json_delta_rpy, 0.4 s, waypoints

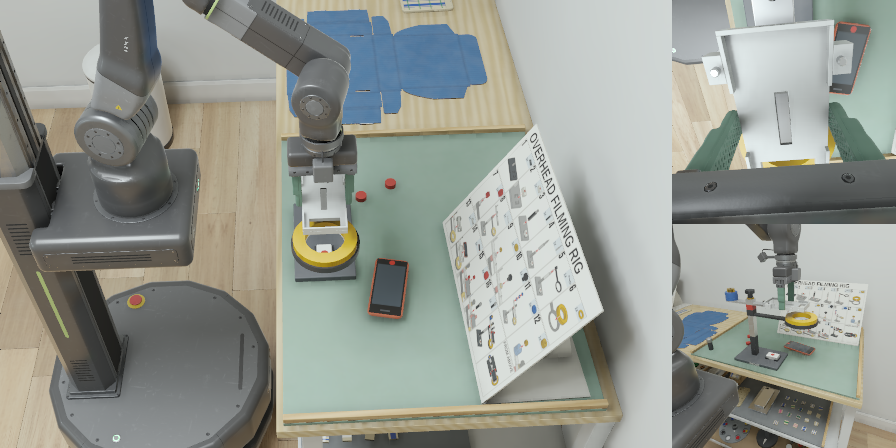R 425 -169 269, 1 -1 -100, 100 0 1, 73. Base. Camera 411 -1126 1285, 2 66 -75, 100 -4 -1

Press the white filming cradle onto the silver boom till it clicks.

{"arm": {"position": {"x": 0.4, "y": 0.7, "z": 2.8}, "rotation": {"roll": 0.5, "pitch": 0.4, "yaw": 0.2}, "grip": 0.58}, "base": {"forward": 0.0, "left": -0.1, "turn_left": 0.0}}
